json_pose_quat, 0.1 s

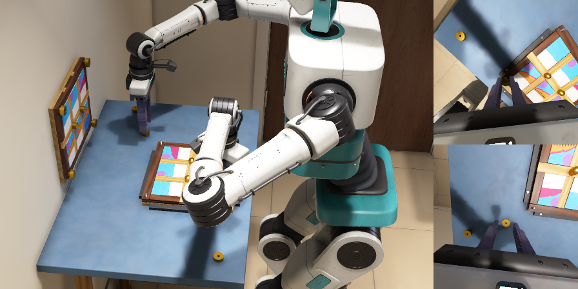R 541 -180 44, 0 0 -100, 1 100 0, 42. L 283 119 56, 0 0 -100, 83 -56 0, 22. Base. Camera 174 1424 1207, 8 -79 -60, -99 -11 1
{"right": {"position": [0.541, -0.180, 0.044], "rotation": [0.000, -0.005, -1.000, 0.000], "gripper": 0.042}, "left": {"position": [0.283, 0.119, 0.056], "rotation": [0.000, -0.884, -0.467, 0.003], "gripper": 0.022}, "base": [0.000, 0.000, 0.000]}

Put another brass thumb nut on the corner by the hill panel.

{"right": {"position": [0.541, -0.180, 0.027]}, "left": {"position": [0.284, 0.119, 0.054], "rotation": [0.000, -0.884, -0.467, 0.002], "gripper": 0.013}}
